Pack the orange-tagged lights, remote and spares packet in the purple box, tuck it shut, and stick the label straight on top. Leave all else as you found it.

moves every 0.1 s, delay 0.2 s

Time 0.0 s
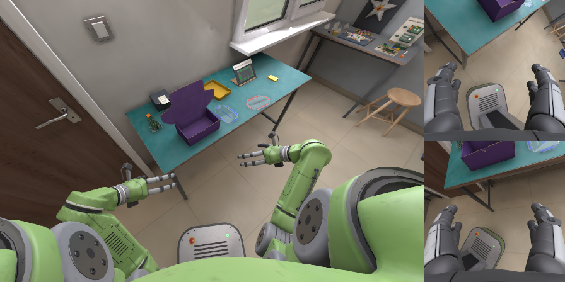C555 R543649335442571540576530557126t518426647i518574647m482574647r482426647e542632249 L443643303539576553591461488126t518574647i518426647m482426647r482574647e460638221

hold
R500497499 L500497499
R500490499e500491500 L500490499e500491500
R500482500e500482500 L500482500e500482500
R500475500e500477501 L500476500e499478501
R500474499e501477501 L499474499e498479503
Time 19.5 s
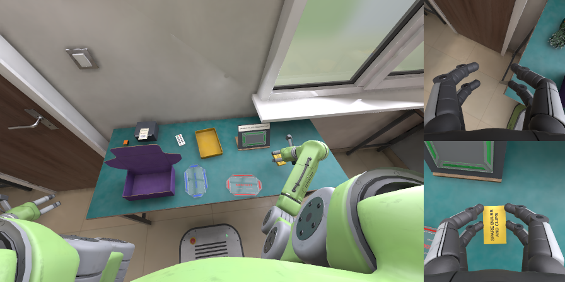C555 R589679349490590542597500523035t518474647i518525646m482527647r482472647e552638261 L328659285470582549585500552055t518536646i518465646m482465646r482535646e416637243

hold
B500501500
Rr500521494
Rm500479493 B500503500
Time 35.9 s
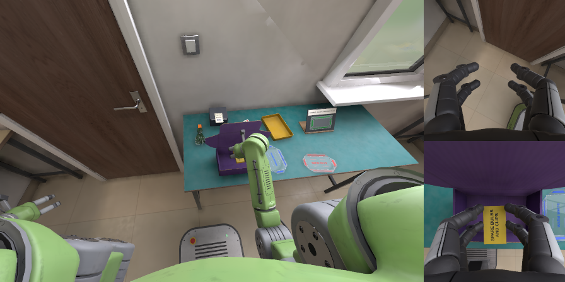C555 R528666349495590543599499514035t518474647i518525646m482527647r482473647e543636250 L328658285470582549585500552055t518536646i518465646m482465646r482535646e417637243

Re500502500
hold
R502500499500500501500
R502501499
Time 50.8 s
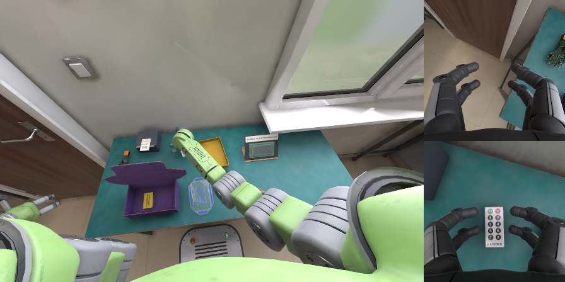C555 R453694375480588543591500542050t518467632i518533632m482533632r482467632e513625288 L328658285470582549585500552055t518536646i518465646m482465646r482535646e417637243

hold
R501501499
hold
hold
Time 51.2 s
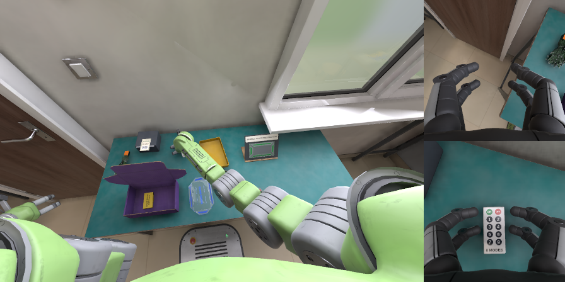C555 R453697375480588543591500542050t518467632i518533632m482533632r482467632e512625289 L328658285470582549585500552055t518536646i518465646m482465646r482535646e417637243

Rt500505498i500494499m500494499r500505499
Rt500511498i500489499m500489499r500511499
Rt500501499i500497499m500497499r500503499
R501500499t500505498i500492497m500492497r500508497
Rt500505498i500491496m500490496r500510496
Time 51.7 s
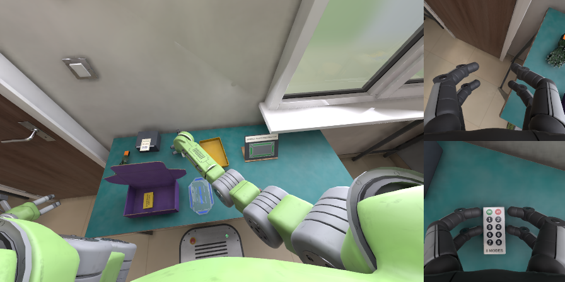C555 R453697375480588543591500542036t518474631i518526631m482527631r482473631e512625289 L328658285470582549585500552055t518536646i518465646m482465646r482535646e417637243

Rm500490497
Ri500495498
Ri500499500
Rr500508497
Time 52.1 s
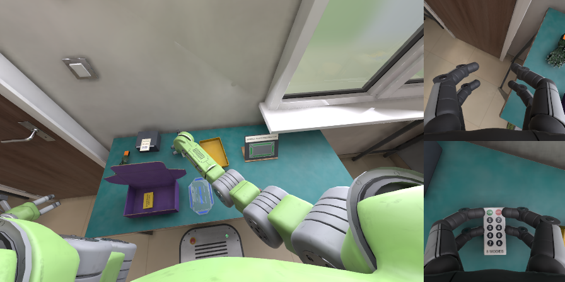C555 R453697375480588543591500542023t518479629i518518627m482525630r482474630e512625289 L328658285470582549585500552055t518536646i518465646m482465646r482535646e417637243

Rm500492497
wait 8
R502496499
R502491499
R501482499
R503473497500501500500
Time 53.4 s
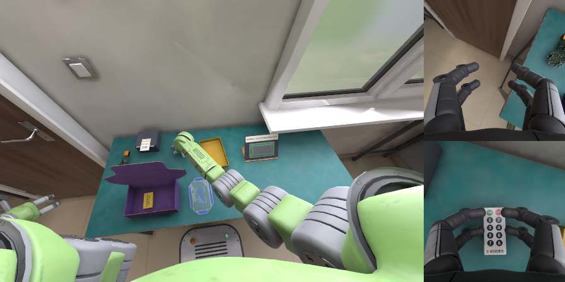C555 R453696375480588543591500542023t518480629i518518628m482525630r482474630e513625289 L328658285470582549585500552055t518536646i518465646m482465646r482535646e417637243

R510468493
R519468489500502500500
R532475485500504500500
R544483482500505500500
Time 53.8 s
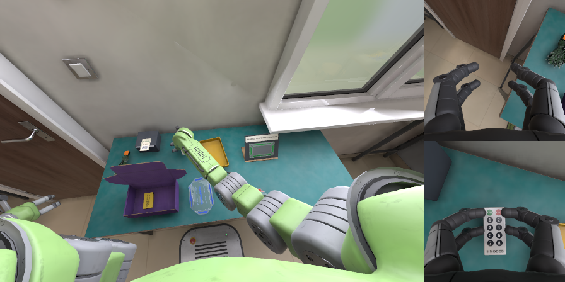C555 R456685373480588543591500541023t518480629i518518628m482525630r482474630e517627284 L328658285470582549585500552055t518536646i518465646m482465646r482535646e417637243

R551489479500506499500
R552491478499506499500e528515472
R552492478499506500500e527513472
R552492479500506500500e526510471
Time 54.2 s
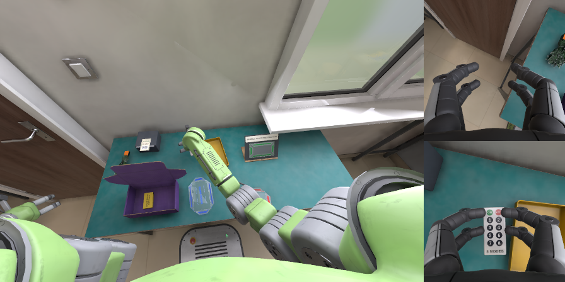C555 R473678365484588545594500534023t518480629i518518628m482525630r482474630e528633272 L328658285470582549585500552055t518536646i518465646m482465646r482535646e417637243

R552492479500506499500e524506470
R553492478500506499500e522504470
R553491478500506500500e520503469
R553492478500506500500
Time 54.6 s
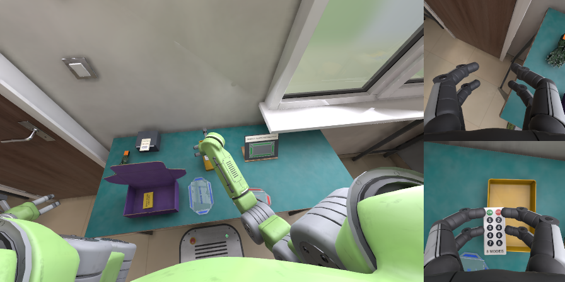C555 R495674356487588546596500526023t518480629i518518628m482525630r482474630e539637259 L328658285470582549585500552055t518536646i518465646m482465646r482535646e417637243

R552493479499507499500
R548493480499506499500
R537495485500505499500
R525496490
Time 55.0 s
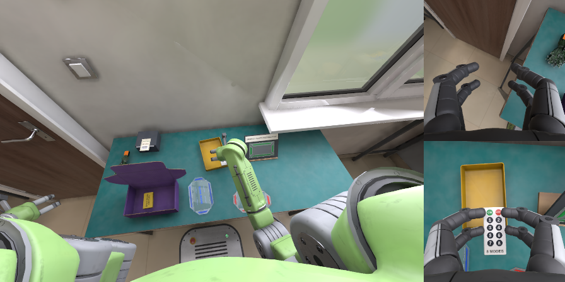C555 R516670347491588547598500518023t518480629i518518628m482525630r482474630e544637246 L328658285470582549585500552055t518536646i518465646m482465646r482535646e417637243

R513498495
hold
R501500500500501500500
hold
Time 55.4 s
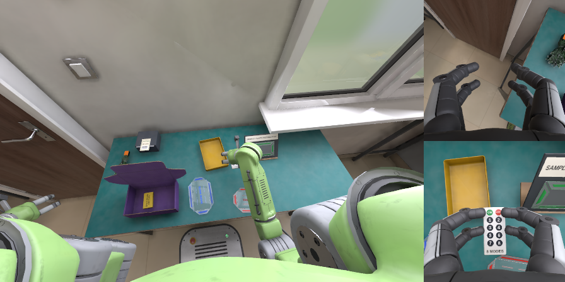C555 R525669343493588547599500515023t518480629i518518628m482525630r482474630e545636242 L328658285470582549585500552055t518536646i518465646m482465646r482535646e417637243

hold
B499500500
B491500500
B477500500
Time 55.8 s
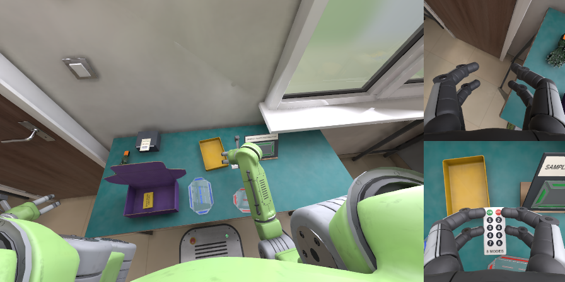C555 R525669343493588547599500514023t518480629i518518628m482525630r482474630e545636242 L328658285470582549585500552055t518536646i518465646m482465646r482535646e417637243

B461500500
B451500500
B447500500
B451500500
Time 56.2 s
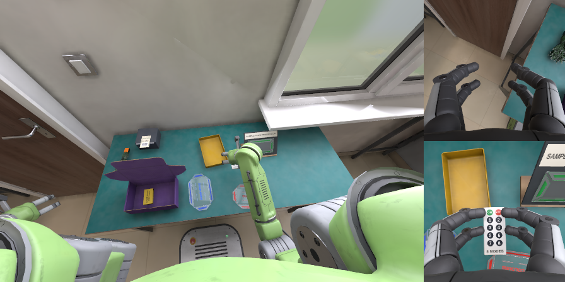C556 R525670341494588546599500514023t518480629i518518628m482525630r482474630e546636235 L328658283470582549585500552055t518536646i518465646m482465646r482535646e418637237

B461500500
B476500500
hold
B501501500
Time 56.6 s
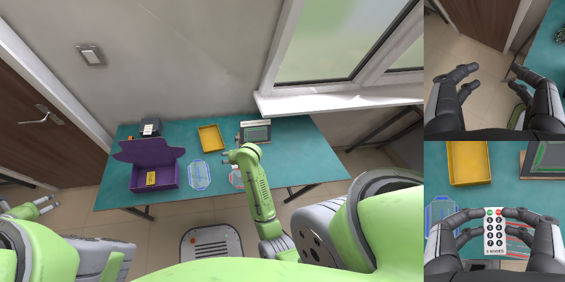C555 R524668345493588548599500514023t518480629i518518628m482525630r482474630e545636245 L328658287470581550585499552055t518536646i518465646m482465646r482535646e416637246

B503503500
R501500499 B501505500
B500506500
B499507500
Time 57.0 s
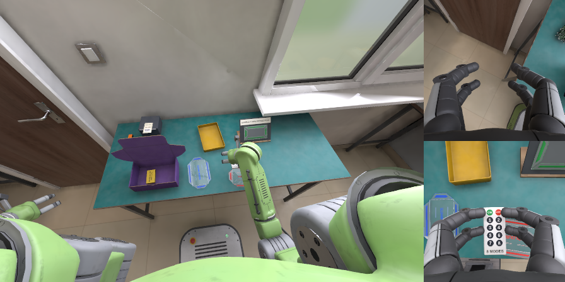C556 R525670343493588547599500514023t518480629i518518628m482525630r482474630e545636240 L328658284470582549586500552055t518536646i518465646m482465646r482535646e416637241

B499508500
B499509500
B500510500
B500511500
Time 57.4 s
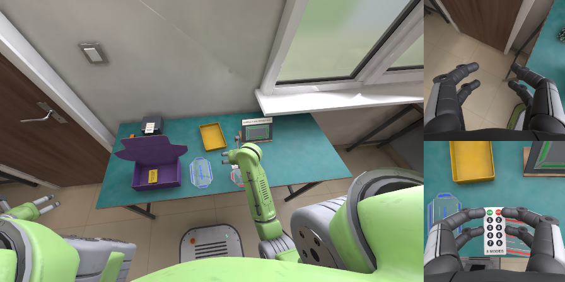C555 R525669344493588547599500514023t518480629i518518628m482525630r482474630e545636243 L328658285470582549585500552055t518536646i518465646m482465646r482535646e416637244

B500511500
B500510500
B500509500
B500509500
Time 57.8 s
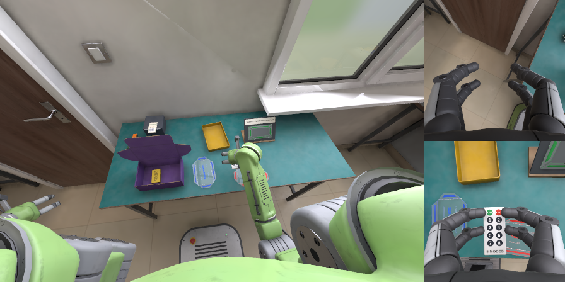C555 R525669343494588547599500514023t518480629i518518628m482525630r482474630e545636241 L328658285470582549585500552055t518536646i518465646m482465646r482535646e416637243

B500508500
B500507500
B500506500
B500505500
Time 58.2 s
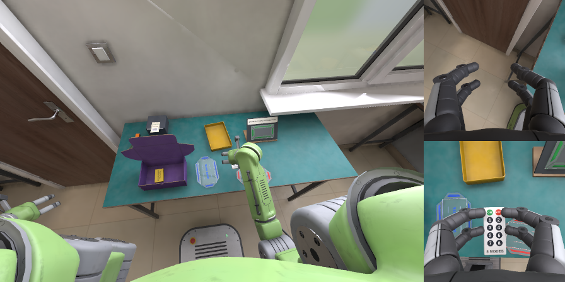C555 R525669343493588547599500514023t518480629i518518628m482525630r482474630e545636242 L328658285470582549585500552055t518536646i518465646m482465646r482535646e417637243

hold
B500502500
B500504500
B500512500
